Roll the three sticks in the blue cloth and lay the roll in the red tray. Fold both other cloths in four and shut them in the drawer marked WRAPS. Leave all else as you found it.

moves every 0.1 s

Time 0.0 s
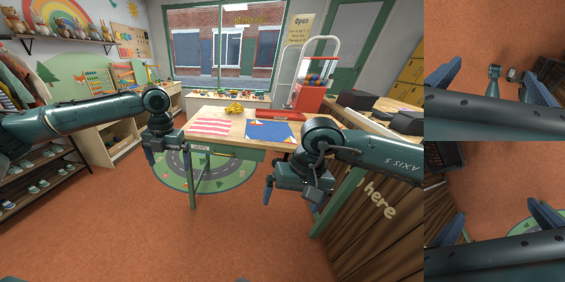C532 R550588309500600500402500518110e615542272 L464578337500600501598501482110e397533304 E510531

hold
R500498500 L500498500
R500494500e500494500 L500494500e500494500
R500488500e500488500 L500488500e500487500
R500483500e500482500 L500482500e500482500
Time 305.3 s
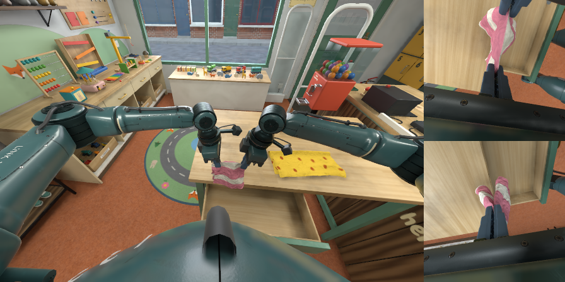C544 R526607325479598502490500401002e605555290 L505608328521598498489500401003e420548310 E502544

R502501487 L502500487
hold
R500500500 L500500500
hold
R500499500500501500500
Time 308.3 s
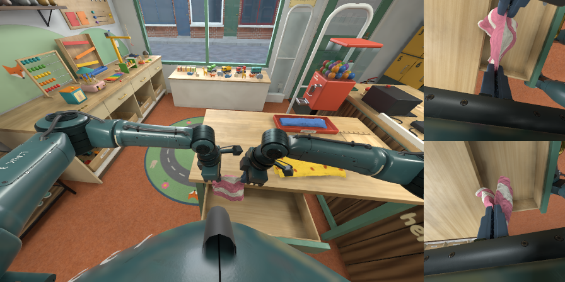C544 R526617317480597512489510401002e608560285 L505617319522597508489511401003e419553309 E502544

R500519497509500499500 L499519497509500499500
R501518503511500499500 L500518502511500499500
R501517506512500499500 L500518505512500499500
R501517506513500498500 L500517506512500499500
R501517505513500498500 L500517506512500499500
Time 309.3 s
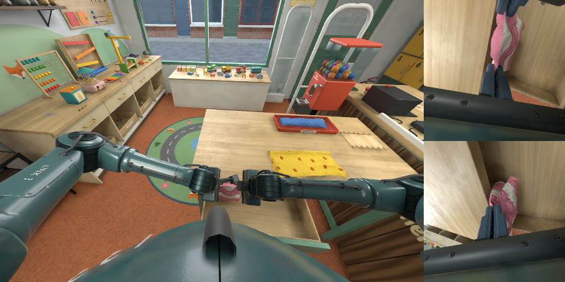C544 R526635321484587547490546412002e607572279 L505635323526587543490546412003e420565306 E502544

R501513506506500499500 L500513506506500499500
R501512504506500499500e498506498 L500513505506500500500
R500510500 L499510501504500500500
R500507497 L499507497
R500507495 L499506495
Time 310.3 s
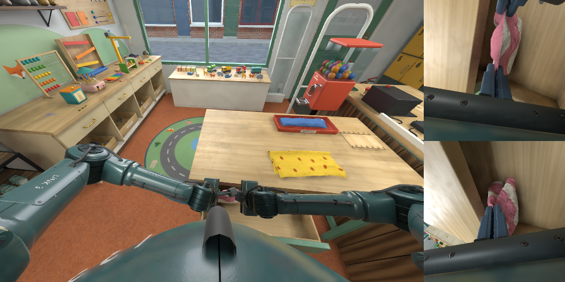C544 R526644318485584552490551415002e606577277 L505644320527584548491552415003e420572303 E502544

R499504489 L499504490
R499504490499500500500 L499504490499500500500
R500503494 L499503493499500500500
R500501498
hold
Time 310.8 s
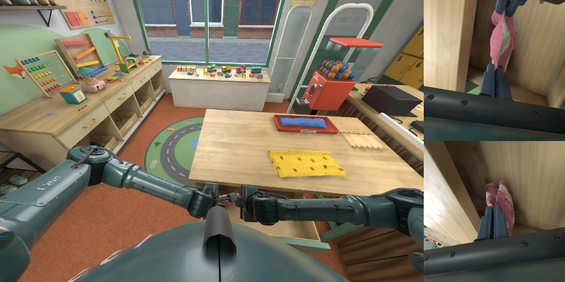C544 R525645314485585551490550414002e606579276 L505646316526585546491550414003e421573303 E502544

hold
hold
hold
L500499501
R501500501
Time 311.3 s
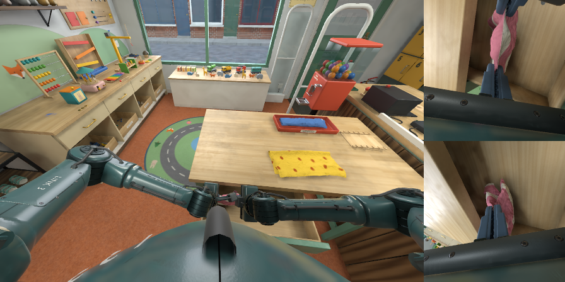C544 R525645314485585551490550414002e606579276 L505646316526585546491550414003e421573303 E502544

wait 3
L499500500
hold
hold
R500503496498500500500 L499503497499500500500
R499506492497500500500 L499507493498500500500
R499508490497500500500 L498508490497500501500
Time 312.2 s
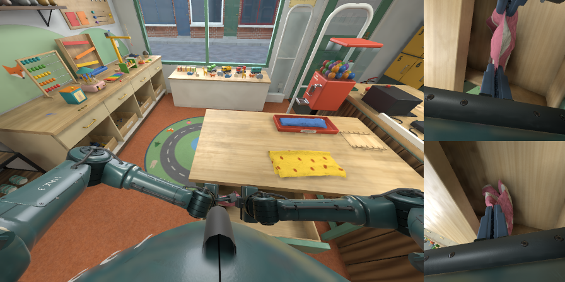C544 R525647312484586549490548413002e606579275 L504647315526585545491549413003e420573303 E502544

R500508490498500500500 L499508490497500501500
R500508491497500501500 L499508490497500500500
R499508491497500501500 L499508491497500500500
R499507491497500500500 L498507491497500500500
R499507491498500500500 L498507491497500501500
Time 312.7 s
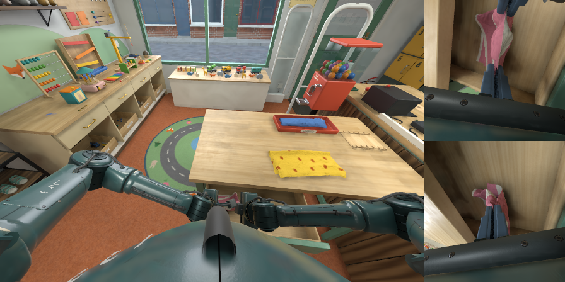C544 R525651307484588544490543410002e606581274 L504651310526588540490544411003e421576301 E502544

R500508491497500500500 L499507490
R500508491497500500500 L499508491498500500500
R500508492497500500500e498500501 L499508492496500500500
R499509492496500500500 L498508493495500501500
R499509493495500501500 L499509493495500501500
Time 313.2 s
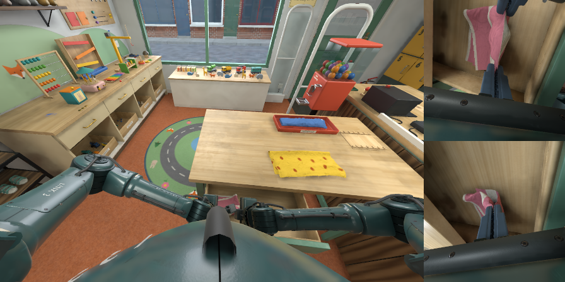C544 R524655303483590540490539408002e605582274 L503655306525590535490539408003e421578300 E502544

R500509493495500501500 L499509493496500501500
R500508493495501500500 L499508493496500500500
R499509493495501500500 L498509493495500500500
R499509493496500500500 L498509493495500501500
R500508493496500501500 L499508493495500501500
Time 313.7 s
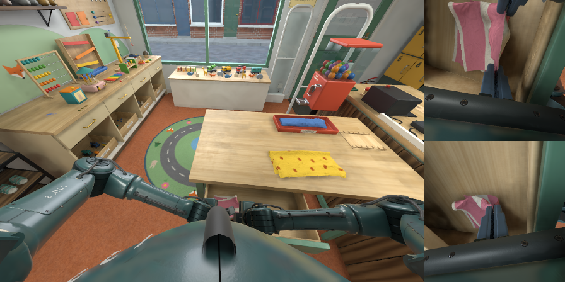C544 R524660299482593531489530405002e604583274 L503661302524593527489530405003e421580299 E502544

R500508493495500501500 L499508493495500501500
R500508494495500500500 L499508494496500500500
R500505496 L499505496
L499502498
hold
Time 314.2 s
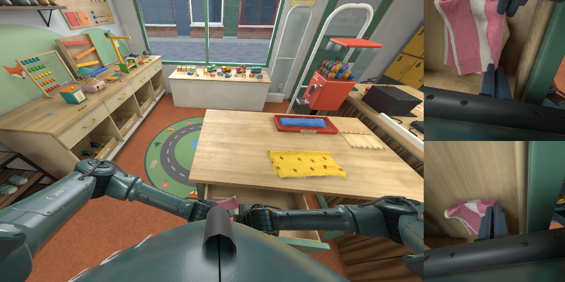C544 R524663297482595526489524404002e604584274 L503663299524595522489525404003e422581299 E502544

hold
R500500500498500500510 L499500501498500501510
R500500501497500500511 L499500501496500501500
R500500502496500501500 L500500502496500500500e503494505
R500499501496500501507 L501499501496500500507
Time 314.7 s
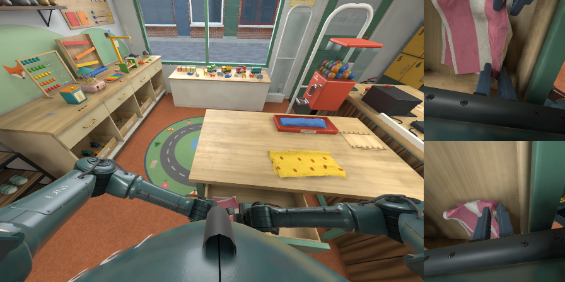C544 R524663297481596522489520403013e604583274 L502664299523596518489521403013e422579300 E502544

R500499501496500500500 L501499501496500501500
R500499500496500500500 L501499501496500501500
R500496499494500501500 L500496500494500500500
R501492498493500501500 L499492498493499500500
R501490498492500501500 L498490498492499501500
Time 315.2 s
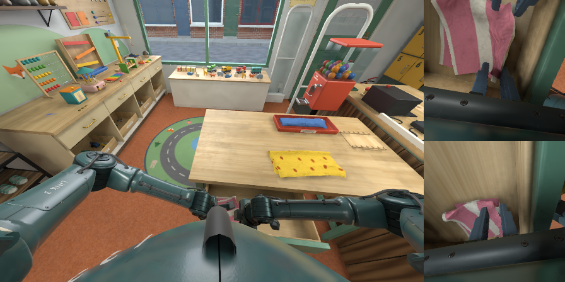C544 R524661297480597512489510401020e604580276 L502662299522597508489511401020e422576302 E502544

R501490497492500501500 L498489497492500501500
R501487498495500501500 L499486499495500501500
R501484499497500500503 L499484500497500500503
R501482500498500500500 L499483500498500500500
R501483501e504489504 L499483501
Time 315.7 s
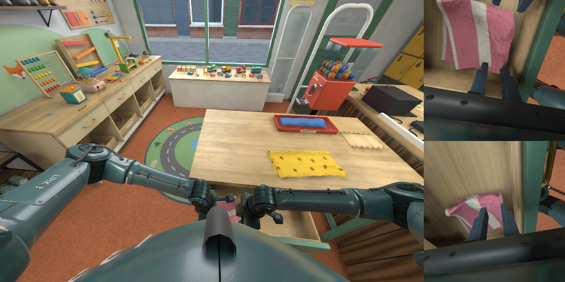C544 R525653296479598504489501401023e606576278 L501654299521598500489502401023e420571304 E502544

R501483500499500500500 L499483501499500500500
R502482501498500500506 L499482502498500500506
R504478506 L500478505
R508474511500500500505 L501473511500500500506
R510472513500500500500 L501472514
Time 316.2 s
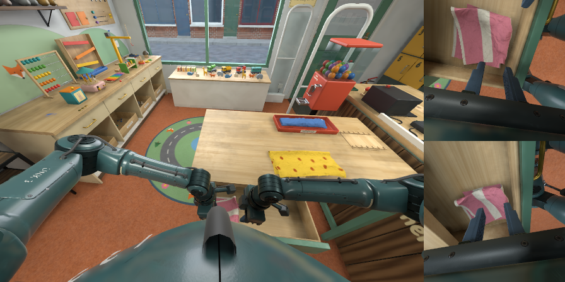C544 R527642298479598502489500401034e609570279 L501643301521598498489500401035e418565306 E502544

R510471512500500500506 L501472514500500500505e499480506
R510471513500500500500 L501471514
R509474512 L501473513
R505484508 L501483508
hold
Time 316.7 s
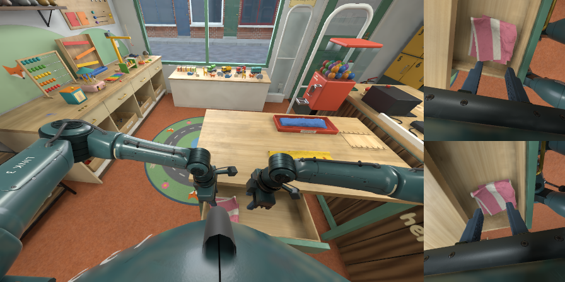C544 R531629304479598502489500401040e613562279 L502629307521598498489500401040e417556308 E502544

hold
R500500500
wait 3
L500501500
hold
hold
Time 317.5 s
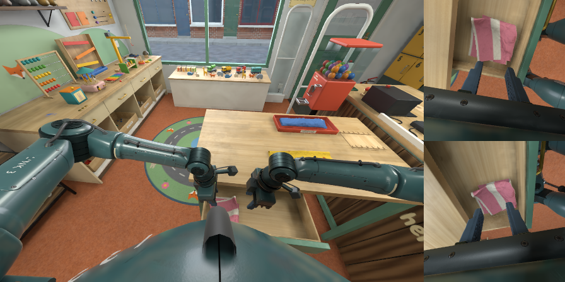C544 R531629304479598502489500401040e613562279 L502629308521598498489500401040e417556308 E502544

hold
B501500497
B501500486
B500500472
B499500457
B500500445
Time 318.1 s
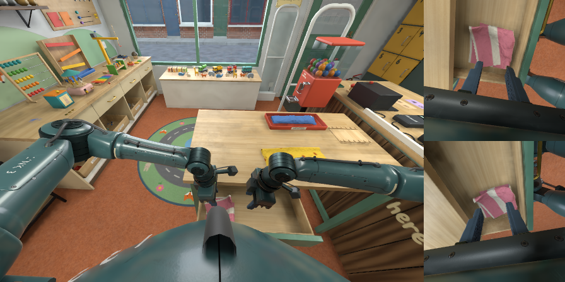C544 R531629304479598502489500401040e613562279 L502629307521598498489500401040e417556308 E502544

B500500436
B500500430
B500500427
B500500428
B500500432
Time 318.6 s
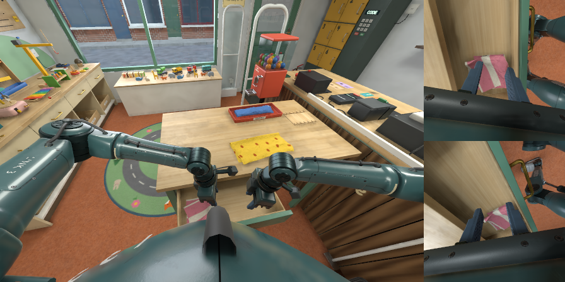C544 R531629304479598502489500401040e613562279 L502629307521598498489500401040e417556308 E502544

B500500440
B500500450
B500500463
B500500476
R500500500 B500499491
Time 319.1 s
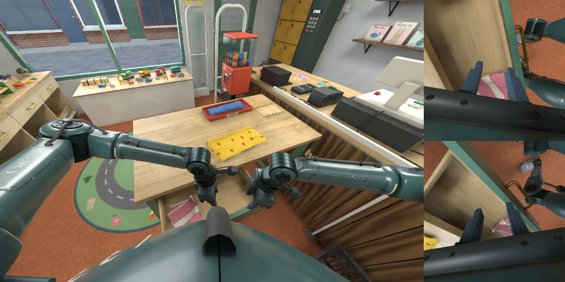C544 R531629304479598502489500401040e613562279 L502629308521598498489500401040e417556308 E502544

B503495499
B506489501
B508487500
B506490500
hold
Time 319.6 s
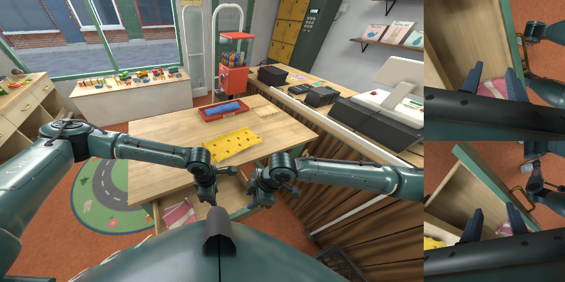C544 R531629304479598502489500401040e612562279 L501629307521598498489500401040e417556308 E502544

B500499500
B500499500
B501498500
B502497500
B503496500
